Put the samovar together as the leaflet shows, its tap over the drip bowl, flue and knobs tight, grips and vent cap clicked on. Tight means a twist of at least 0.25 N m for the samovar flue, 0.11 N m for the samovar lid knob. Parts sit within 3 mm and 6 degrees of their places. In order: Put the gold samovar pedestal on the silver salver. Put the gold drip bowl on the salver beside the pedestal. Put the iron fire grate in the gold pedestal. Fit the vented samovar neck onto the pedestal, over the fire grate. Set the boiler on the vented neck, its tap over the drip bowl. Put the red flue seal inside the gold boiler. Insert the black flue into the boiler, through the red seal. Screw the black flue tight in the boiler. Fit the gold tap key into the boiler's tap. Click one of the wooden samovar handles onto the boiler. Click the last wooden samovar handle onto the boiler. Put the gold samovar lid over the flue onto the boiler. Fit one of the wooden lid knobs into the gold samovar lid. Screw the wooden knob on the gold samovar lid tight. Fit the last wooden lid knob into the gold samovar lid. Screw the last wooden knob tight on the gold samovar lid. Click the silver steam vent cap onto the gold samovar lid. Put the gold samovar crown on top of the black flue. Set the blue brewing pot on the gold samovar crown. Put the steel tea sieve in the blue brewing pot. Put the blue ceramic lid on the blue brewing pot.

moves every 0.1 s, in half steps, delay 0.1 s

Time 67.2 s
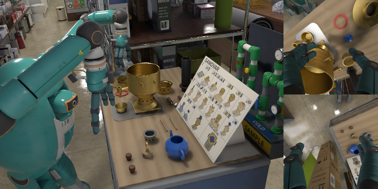C527 R466599419500600500514500599126t500425646i512574647m488574647e412575382 L470627584499600498529502596072t500551646i512462641m488462641e418580637

L479602523500452500500t500491495i500511490m500511490
L479602523500454500500t500491491i500510495m500510495
L479602523502456500500t500490488i500509499m500509499
L481598521502460500500t500488488i500506499m500505499
L486588516500468498500t500490492i500505500m500505500
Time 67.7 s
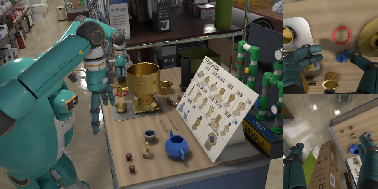C527 R466599419500600500514500599126t500425646i512574647m488574647e412575382 L464656591500600499486501599040t500534633i512477631m488477631e410583640

L491574511500478498500t500493496i500504500m500504500
L495544505t500495499
L498514500500498500500t500495500
L500500500
Lt500496499i500502499m500501499
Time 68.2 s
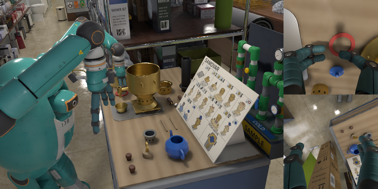C527 R466599419500600500514500599126t500425646i512574647m488574647e412575382 L463666592501600499476501597027t500524629i512481631m488481631e410584640

L500502502t500499500i500501500m500501500
L500516502t500498499i500502499m500502499
L500532502t500497500i500499500m500500501
L500534500t500498500i500501500m500501500
L500528500t500498501i500499501m500499501
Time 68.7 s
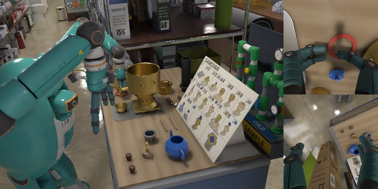C527 R466599419500600500514500599126t500425646i512574647m488574647e412575382 L463672592500600499476501597022t500521629i512482630m488482631e412586640

L500526500m500499500
L500524500i500499500
L500514500
hold
hold
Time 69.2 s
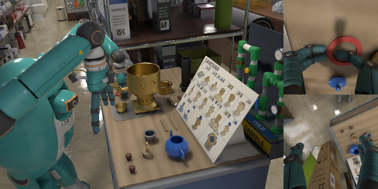C527 R466599419500600500514500599126t500425646i512574647m488574647e412575382 L463676592500600499476501597022t500520629i512481630m488481631e414587640

Lt500496500i500504500m500504500
Lt500495500i500505500m500505500
Li500505500m500505500
Lt500497500i500505500m500505500
Lt500497500i500505500m500505500
Lt500497500i500505500m500505500
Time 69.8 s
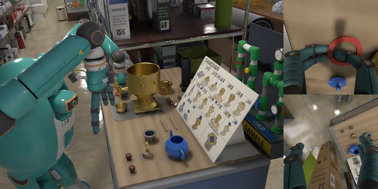C527 R466599419500600500514500599126t500425646i512574647m488574647e412575382 L463676592501600499476501597008t500514630i512489631m488488631e414587640

Lt500497500i500505500m500505500
Lt500496500i500505500m500505500
Lt500501500i500500499m500503500
Lt500499498i500502498m500501498
Lt500497497i500503498m500502498
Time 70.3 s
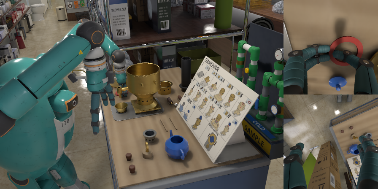C527 R466599419500600500514500599126t500425646i512574647m488574647e412575382 L463676592501600499476501597005t500513630i512491630m488492631e414587640

hold
hold
L500494500
L500488500
L500486500
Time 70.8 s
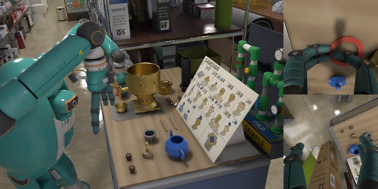C527 R466599419500600500514500599126t500425646i512574647m488574647e412575382 L463675592501600499476501597005t500513629i512491631m488492630e413587640

L500486500
L500484500
L500480500
L500474500
L500472500
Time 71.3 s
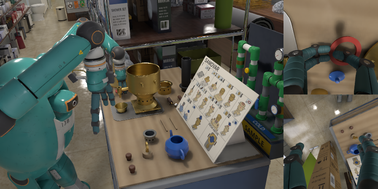C527 R466599419500600500514500599126t500425646i512574647m488574647e412575382 L463669592501600499476501597004t500513629i512491631m488492630e411585640

L500484500
hold
hold
L512450488494500499500
L521400477488500500500
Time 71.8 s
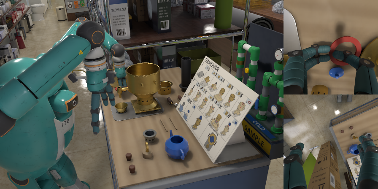C527 R466600419500600500514500599126t500425646i512574647m488574647e412575382 L464663591501600497476503597004t500513629i512491631m488492630e410584640

L522382473486500500500
L524384470486500500500
L524384470486500500500
L524384470484500500500
L526386470484500500500
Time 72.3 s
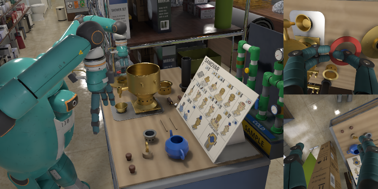C527 R466599419500600500514500599126t500425646i512574647m488574647e412575382 L470631583502599483476516596004t500513629i512491631m488492630e411581639

L528394466486500498500e536486483
L538416454486500498500
L550434438486500498500
L562468423486500500500
L570492411486500500500
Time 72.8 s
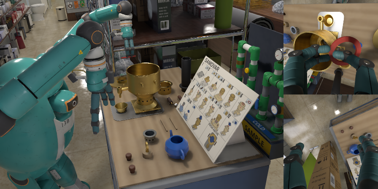C527 R466599419500600500514500599126t500425646i512574647m488574647e412575382 L482611568502595470477530593004t500513629i512491631m488492630e427578632

L572504409486500498500
L565514418488500498500
L548534439490500497500
L531554461
L514572484496500499500
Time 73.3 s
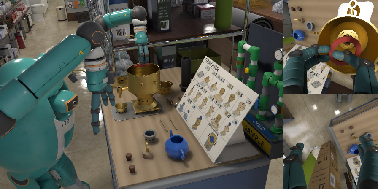C527 R466599419500600500514500599126t500425646i512574647m488574647e412576382 L497617549503592461477538590004t500513629i512491631m488492630e443582622

L503578495
L498552502
L498518500
hold
L500500500
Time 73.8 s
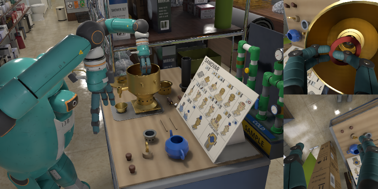C527 R466599419500600500514500599126t500425646i512574647m488574647e412575382 L497628548503592460478540589004t500513629i512491631m488492630e443585624

L500504500
L498520500
L496538501
L496546501
L498546500
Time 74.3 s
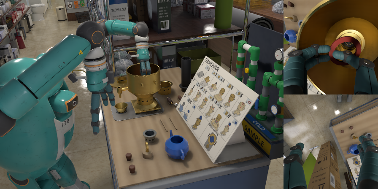C527 R466599419500600500514500599126t500425646i512574647m488574647e412576382 L496635548503592460478540589004t500513629i512491631m488492630e443587625

L500546500
L500544500
L500542500
L500536500t500497499i500503498
L500528500
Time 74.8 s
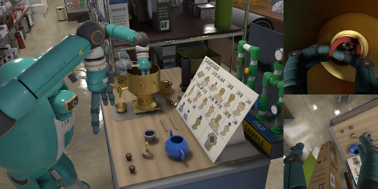C527 R466599419500600500514500599126t500425646i512574647m488574647e412576382 L497647548503592460478540589004t500513629i512491631m488492630e443591625

L500522500
L500518500
L498518500e502498498
L500518500
L500516500t500499500
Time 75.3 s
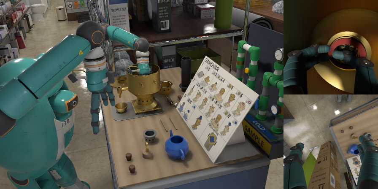C527 R466599419500600500514500599126t500425646i512574647m488574647e412575382 L496652548503592460478540589004t500512629i512490631m488491631e444592625

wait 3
Li500502498m500502499
Lt500499500i500499500m500501500
Lt500502500i500498500m500498500
Lt500503500i500497500m500497500
Lt500505500i500496500m500495500
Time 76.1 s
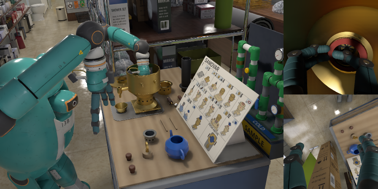C527 R466599419500600500514500599126t500425646i512574647m488574647e412576382 L496653548503592460478540589007t500513629i512489631m488489631e444593625

Lt500503501i500496500m500495500
Lt500501500m500497499
hold
L500484500i500499499
L500452500
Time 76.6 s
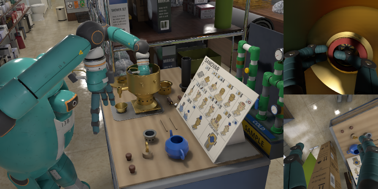C527 R466599419500600500514500599126t500425646i512574647m488574647e412576382 L496653548503592460478540589014t500516629i512485631m488485631e443592625

L500426500
L502420500t500500501
L500422500
L500424500
L500424500
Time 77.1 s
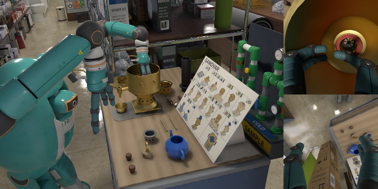C527 R466599419500600500514500599126t500425646i512574647m488574647e412576382 L496633548503592460478540589014t500516630i512485630m488485630e442586625

L500422498
L502422500
L502422500
L500442500
L500472498
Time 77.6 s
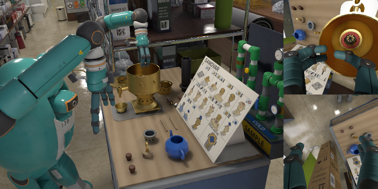C527 R466599419500600500514500599126t500425646i512574647m488574647e412575382 L496612548503592460478540589014t500516630i512485630m488485630e444580621

L500494500
hold
hold
B504502500
B516506501
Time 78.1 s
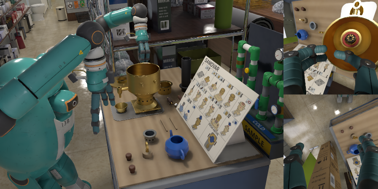C527 R466599419500600500514500599126t500425646i512574647m488574647e413576382 L496610548503592460478540589014t500516630i512485630m488485630e444580621

B530511501
B539514502
B539514502
B529511501
B513505500
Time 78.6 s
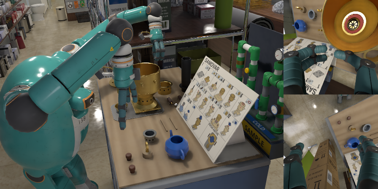C527 R488600424499600500514500599126t500425646i512574647m488574647e432576386 L517612554503592460477539589014t500516630i512485630m488485630e462580626

hold
hold
hold
hold
hold
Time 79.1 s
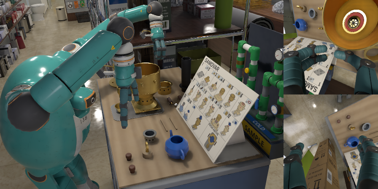C527 R486600424500600500514500599126t500425646i512574647m488574647e432576386 L515611553503592460477540589014t500516630i512485630m488485630e462580626

hold
hold
hold
hold
Lt500501500
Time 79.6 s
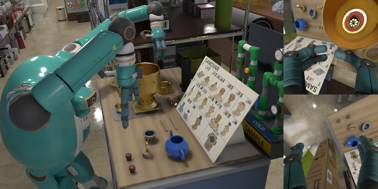C527 R486599424500600500514500599126t500425646i512574647m488574647e432576386 L515611553503592460477540589014t500516630i512485630m488485630e462580626

Lt500506506i500495506m500494506
Lt500522514i500478515m500478515
Lt500540517i500457517m500456517
Lt500546510i500450509m500450509
Lt500535502m500464501
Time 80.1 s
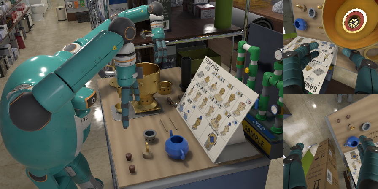C527 R486599424500600500514500599126t500425646i512574647m488574647e432576386 L515611553503592460477540589091t500553648i512445649m488445649e462580626

Lt500522498i500481498m500481498
hold
L500500500t500506498
L503500504t500498499i500503500m500503500
L529504534510500501500t500488500i500512500m500512500
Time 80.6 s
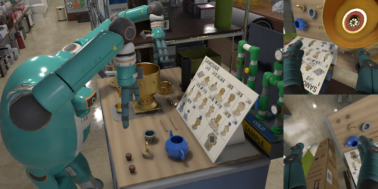C527 R486599424500600500514500599126t500425646i512574647m488574647e432576386 L516611554503592460477540589126t500574645i512427647m488427647e462580626

L563508572520500501500t500488500
L577510588525500503500t500489500i500510499m500510499
L580510592525500503500t500493499i500510499m500510499
L580510592524500501500t500494500i500511500m500511500
L578510592526500500500t500495500i500512500m500511500
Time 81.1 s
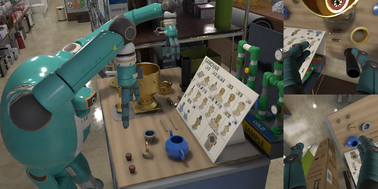C527 R486599424500600500514500599126t500425646i512574647m488574647e432576386 L535613576501598479477521595096t500558646i512445646m488445647e470580618

L575512588526500500500t500494500i500505500m500505500
L570514583524500501500t500493500i500505500m500504500
L556526567520500501500t500492500i500504500m500504500
L541536549516500500500t500502500i500502500m500502500
L524528527510500499500t500497500i500507500m500507500
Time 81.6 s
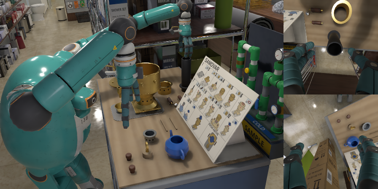C527 R486599424500600500514500599126t500425646i512574647m488574647e432576386 L552619596500600498476502597080t500550646i512454647m488453647e480582603

L510512511i500501500m500502500
L502502502502500500500t500495500
L500500500t500495500i500502500m500503500
Lt500499500i500499500m500499500
Lt500499500i500502500m500502500
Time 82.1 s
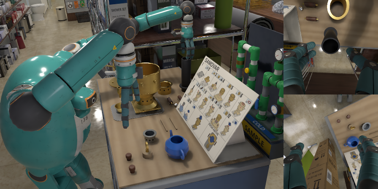C527 R486599424500600500514500599126t500425646i512574647m488574647e432576386 L553620598500600500476500597072t500546646i512457647m488457647e481582601

L500512500t500496500i500505500m500505500
L498528500m500505500
L498538500t500496500i500505500m500505500
L500536500500500498500t500495500i500505500m500505500
L500526500t500495500i500505500m500505500
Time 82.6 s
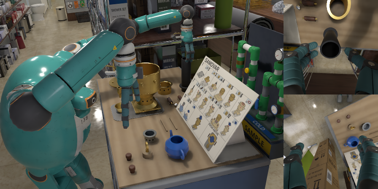C527 R486599424500600500514500599126t500425646i512574647m488574647e432576386 L553627598500600500476500597062t500541646i512462647m488462647e480586606

Lt500495500i500505500m500505500
Lt500495500i500505500m500505500
Lt500495500i500505500m500505500
Lt500495500i500505500m500505500
Lt500495500i500505500m500506500
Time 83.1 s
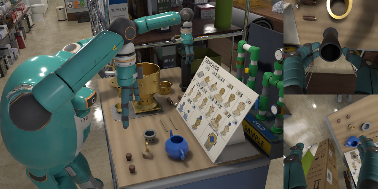C527 R486599424500600500514500599126t500425646i512574647m488574647e432576386 L553629598501600500476500597048t500534646i512469647m488469647e480586606

L500500500t500498499i500502499m500502499
Lt500491498i500506499m500506499
Lt500485496i500510497m500510497
Lt500482495i500513497m500513497
Li500514497m500514497
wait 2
L493472495
L484444486
L468422474
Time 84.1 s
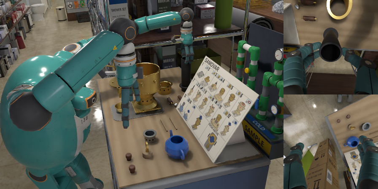C527 R486599424500600500514500599126t500425646i512574647m488574647e432576386 L552625597501600500476500597045t500532645i512470646m488470647e479583606

L455416466
L446410461
R500500500 L442408458e471440506
L441408456e463424497
L439408454e458422492
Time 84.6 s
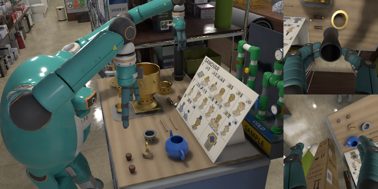C527 R486599424500600500514500599126t500425646i512574647m488574647e432575386 L538602587501600500476500597045t500532645i512470646m488470647e471569609

L439408454e461424483
L442408458e458426478
L441408456e458428472
Re498498500 L439410454e455436470
L434422451e462446473
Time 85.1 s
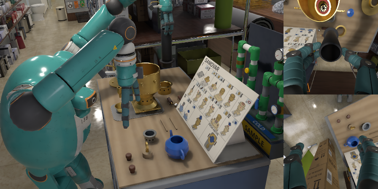C527 R486599424500600500514500599126t500425646i512574647m488574647e432574387 L522577575501600500477501597045t500532645i512470646m488470647e459549603

L432446449
L421462442
L417496441
L428528449
L446550459
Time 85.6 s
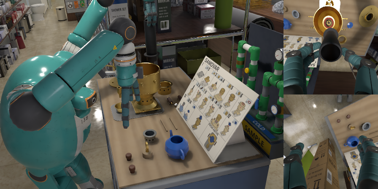C527 R486599424500600500514500599126t500425646i512574647m488574647e432575386 L499570559501600500477500597045t500532645i512470646m488470647e450543606

L468568476
L486578490
L495584497
L500586500
L500586500e505522522
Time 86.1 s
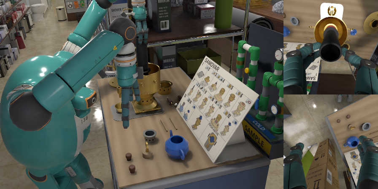C527 R486599424500600500514500599126t500425646i512574647m488574647e432575386 L495589556501600500477500597045t500532645i512470647m488470647e450549613

L500578500e502516516
L500546500
L500514500
hold
hold
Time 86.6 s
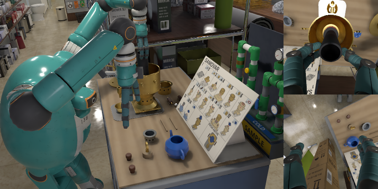C527 R486599424500600500514500599126t500425646i512574647m488574647e432575386 L495603556501600500476500597045t500532645i512470647m488470647e451552616

L498504500
L498508500
L498510500
L498508500
hold
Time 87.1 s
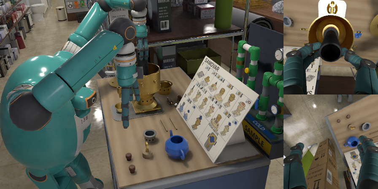C527 R486599424500600500514500599126t500425646i512574647m488574647e432575386 L495605556501600500476500597045t500532645i512470646m488470647e451552616

hold
hold
L500504500
L500508500
L500510500
L500510500
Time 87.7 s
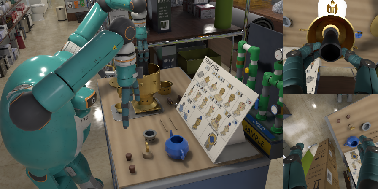C527 R486599424500600500514500599126t500425646i512574647m488574647e432575386 L494606556501600500477500597045t500532645i512470646m488470647e451553617

L500506500
hold
hold
L500506500
L500514502
